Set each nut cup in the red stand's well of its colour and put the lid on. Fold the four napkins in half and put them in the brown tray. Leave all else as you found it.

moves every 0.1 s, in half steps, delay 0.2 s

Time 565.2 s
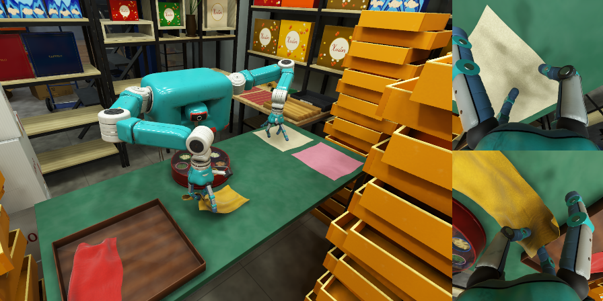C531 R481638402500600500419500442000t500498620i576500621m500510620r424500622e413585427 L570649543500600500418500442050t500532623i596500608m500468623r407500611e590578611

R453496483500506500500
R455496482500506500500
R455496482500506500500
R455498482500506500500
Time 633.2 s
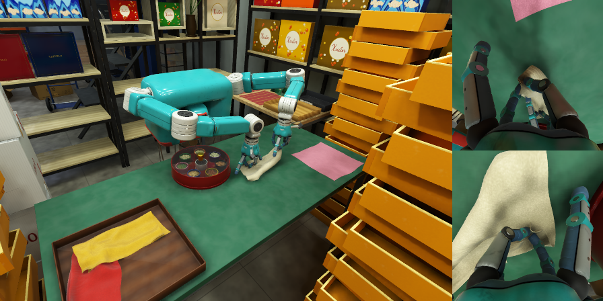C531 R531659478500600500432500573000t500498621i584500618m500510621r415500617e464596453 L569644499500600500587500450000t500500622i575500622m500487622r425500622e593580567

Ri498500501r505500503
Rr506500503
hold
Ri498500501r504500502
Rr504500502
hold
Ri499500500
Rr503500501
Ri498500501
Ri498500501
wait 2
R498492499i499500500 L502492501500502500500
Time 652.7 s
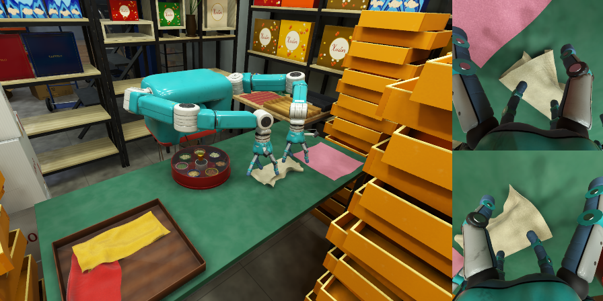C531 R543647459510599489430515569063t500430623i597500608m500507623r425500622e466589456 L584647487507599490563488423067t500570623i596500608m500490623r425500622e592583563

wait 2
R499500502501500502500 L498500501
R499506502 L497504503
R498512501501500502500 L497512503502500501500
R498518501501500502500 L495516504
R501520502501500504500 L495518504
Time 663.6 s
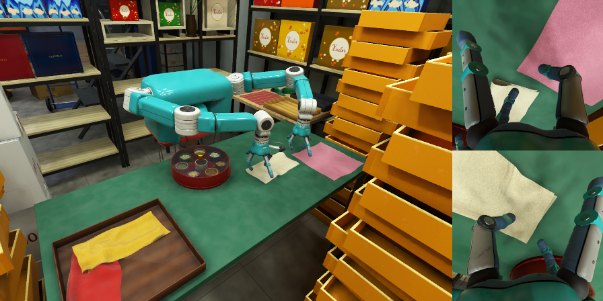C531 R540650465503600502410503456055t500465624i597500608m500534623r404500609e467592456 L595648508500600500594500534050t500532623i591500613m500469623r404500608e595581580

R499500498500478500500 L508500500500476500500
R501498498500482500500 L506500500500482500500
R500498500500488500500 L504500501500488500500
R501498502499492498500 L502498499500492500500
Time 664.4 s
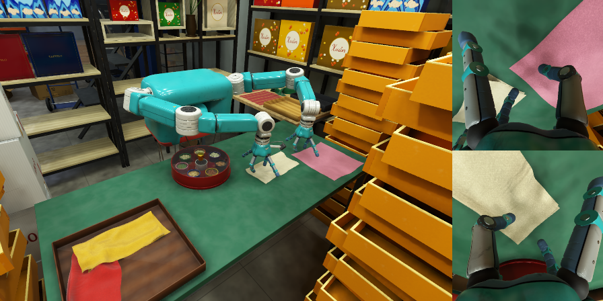C531 R541650465503600502425503434055t500465624i597500608m500534623r404500609e467593457 L598649507500600500582500558050t500532623i590500614m500469623r404500608e595582579

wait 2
R501502502
R501508502
R501514502
R501518502
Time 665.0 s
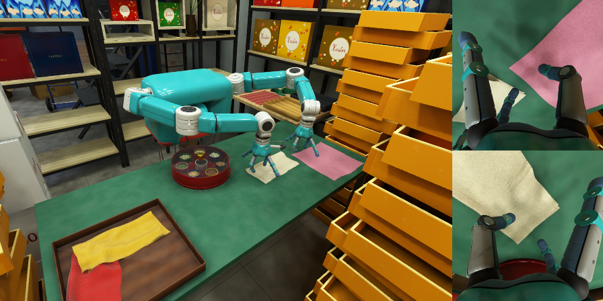C531 R541650465502600502425503434055t500465624i597500608m500534623r404500609e468593457 L598649507500600500582500558050t500532623i590500614m500469623r404500608e595582579

R501522502
R501522502
R499518502
R499514502
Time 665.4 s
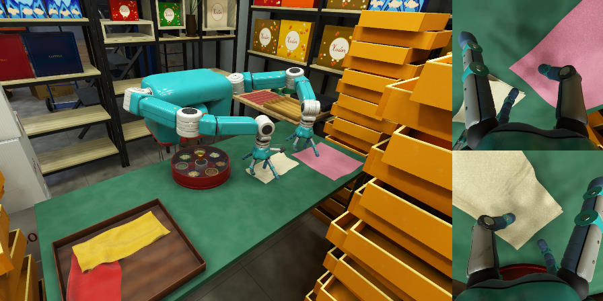C531 R541655465502600502425503434055t500465624i597500608m500534623r404500609e468595458 L598649507500600500582500558050t500532623i590500614m500469623r404500608e595582579

R499510502
R500506500
hold
hold
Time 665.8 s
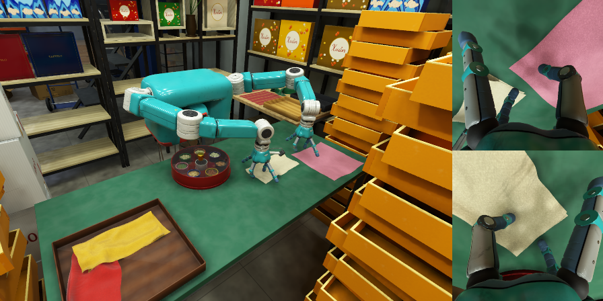C531 R541658465502600502425503434055t500465624i597500608m500534623r404500609e468597458 L598649507500600500582500558050t500532623i590500614m500469623r404500608e595582579

R503504503t500505500m500497501
R506502507t500513500m500489501
R509504508t500513500
R509504508t500506500
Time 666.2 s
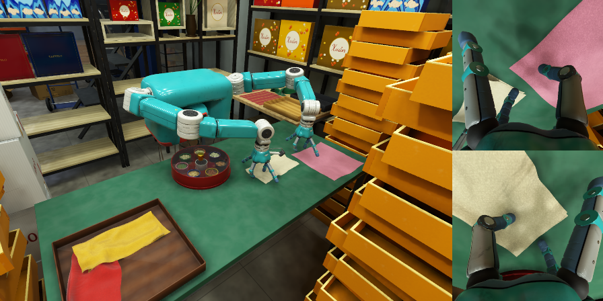C531 R541658465502600501425502434055t500466624i597500608m500535623r404500609e469597459 L598649507500600500582500558050t500532623i590500614m500469623r404500608e595582579

R509506510t500503500m500485499
R509506510t500504498m500491497
R507506510t500514494i497500503m500478492r503500502
R507506510t500521488i495500504m500464483r505500504 L501498502
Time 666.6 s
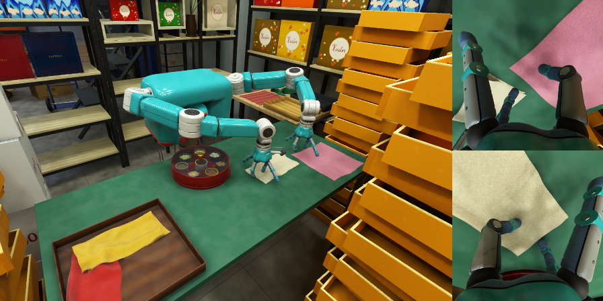C531 R542658466501600501425501434044t500478624i597500608m500536625r404500609e470597461 L598649507500600500582500558050t500532623i590500614m500469623r404500608e595582579

R504502507t500523485i495500504m500463478r505500504
Rt500516490i495500504m500476485r505500504
R501496502t500488508i504500497m500512508r496500497
Rt500495504i502500499m500501504r498500499
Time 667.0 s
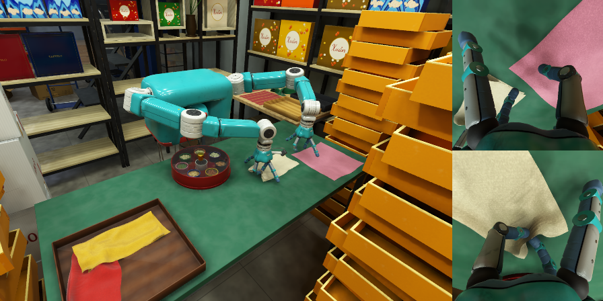C531 R543659467502600502425502434000t500495615i592500612m500509614r408500612e471598462 L598649507500600500582500557050t500532623i590500614m500469623r404500608e595582579

Rt500502500i497500502m500493499r504500503
Rt500505499i495500504m500492498r505500504
Rt500502501i495500504m500497500r505500504
Ri494500504m500499501r506500504
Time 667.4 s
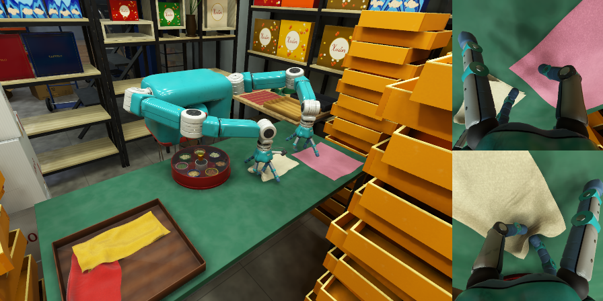C531 R544659467502600502425503434005t500492619i593500612m500511618r408500612e471598462 L598649507500600500582500557050t500532623i590500614m500469623r404500608e595582579

Rt500500502m500501502r504500503
Rt500499502i498500501m500502502r501500500
Rt500498502i499500500m500503502
Ri501500499r496500497
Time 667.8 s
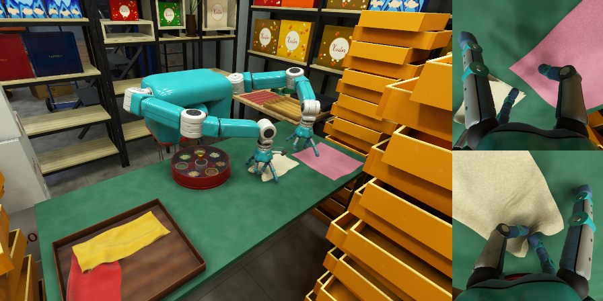C531 R544659467502600502425503434002t500494620i585500617m500509620r414500617e471598462 L598649507500600500582500558050t500532623i590500614m500469623r404500608e595582579

Ri503500498m500502501r493500495
Ri505500497r492500494
Rt500503499m500493497
Rt500512493i501500500m500481489r498500498
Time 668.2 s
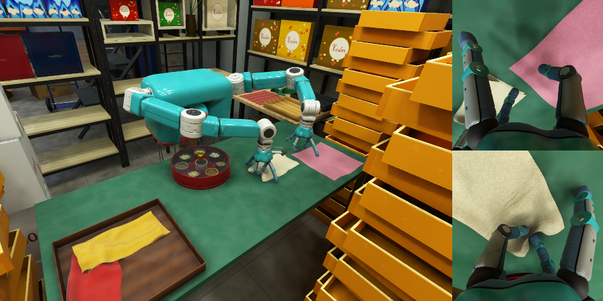C531 R544659467502600502425503434005t500494621i586500616m500512621r413500616e471598462 L598649507500600500582500558050t500532623i590500614m500469623r404500608e595582579

R499496502t500519485i497500502m500471477r501500501
Rt500520484i496500503m500471475r503500502
R500494500m500471476r503500502
Ri496500503r503500502
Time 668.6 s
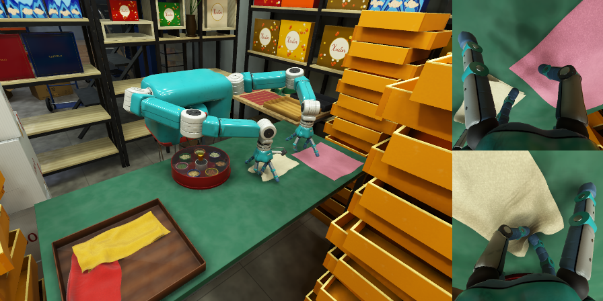C531 R544659468502600502425503434000t500495620i589500615m500509620r411500614e471598462 L598649507500600500582500558050t500532623i590500614m500469623r404500608e595582579

Ri497500502r504500503
Ri499500501r504500503
Rr503500502
Rr500500499
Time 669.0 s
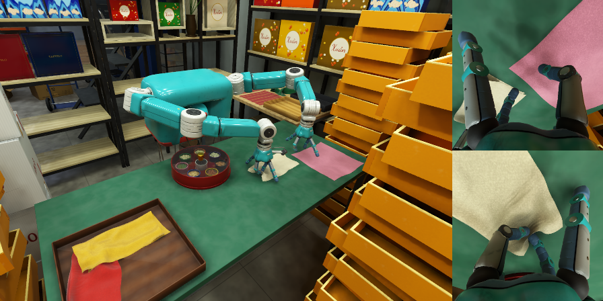C531 R544659467502600502425503434000t500495620i585500618m500509620r414500617e471598462 L598649507500600500582500558050t500532623i590500614m500469623r404500608e595582579

Rr499500499
hold
hold
hold
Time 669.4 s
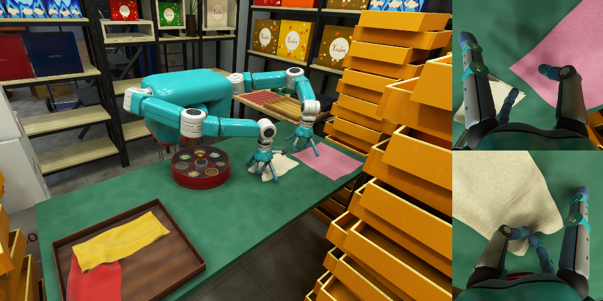C531 R544659467502600502425503434000t500495620i584500618m500509620r418500620e471598462 L598649507500600500582500558050t500532623i590500614m500469623r404500608e595582579

hold
hold
hold
hold
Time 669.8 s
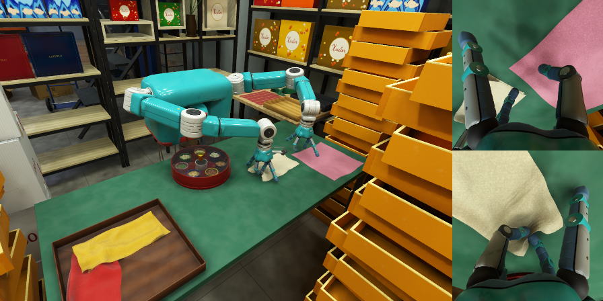C531 R544659467502600502425503434000t500495620i584500618m500509620r419500620e471598462 L598649507500600500582500558050t500532623i590500614m500469623r404500608e595582579

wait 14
R495488497
R493478492
R488470481
R481464472
R475464466498496499500
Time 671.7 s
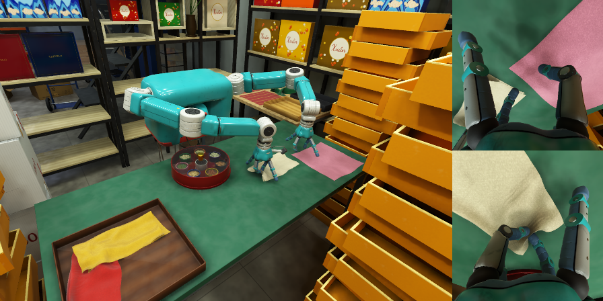C531 R543656466502600502425503434000t500495620i584500618m500509620r419500620e470596461 L598649507500600500582500558050t500532623i590500614m500469623r404500608e595582579

R474466462496492499500
R473472458496490499500
R472474456496490499500
R472478454495492497500
